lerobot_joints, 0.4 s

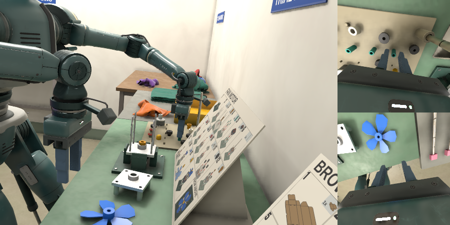R joints 91 74 -100 124 -95 82 -129, 361 -300 125, 1 1 -100, 1 -100 -1, 43. L joints 83 43 -102 77 -92 73 -145, 534 277 39, 0 0 -100, -1 -100 0, 27. Torso joints 378. Base. Camera 613 -819 421, -12 96 -27, 98 15 11
{"right_j1.pos": 91.4, "right_j2.pos": 73.5, "right_j3.pos": -99.8, "right_j4.pos": 124.4, "right_j5.pos": -94.6, "right_j6.pos": 82.2, "right_j7.pos": -129.3, "right_grip.pos": 39, "left_j1.pos": 82.8, "left_j2.pos": 42.7, "left_j3.pos": -101.9, "left_j4.pos": 77.1, "left_j5.pos": -91.8, "left_j6.pos": 72.6, "left_j7.pos": -145.4, "left_grip.pos": 24, "t1.pos": 377.9, "forward.pos": 0.0, "left.pos": 0.0, "turn_left.pos": 0.0}

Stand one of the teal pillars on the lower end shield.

{"right_j1.pos": 91.4, "right_j2.pos": 73.5, "right_j3.pos": -99.8, "right_j4.pos": 124.4, "right_j5.pos": -94.6, "right_j6.pos": 82.2, "right_j7.pos": -129.3, "right_grip.pos": 39, "left_j1.pos": 82.8, "left_j2.pos": 42.7, "left_j3.pos": -101.9, "left_j4.pos": 77.1, "left_j5.pos": -91.8, "left_j6.pos": 72.6, "left_j7.pos": -145.4, "left_grip.pos": 0, "t1.pos": 377.9, "forward.pos": -0.2, "left.pos": 0.2, "turn_left.pos": 0.0}
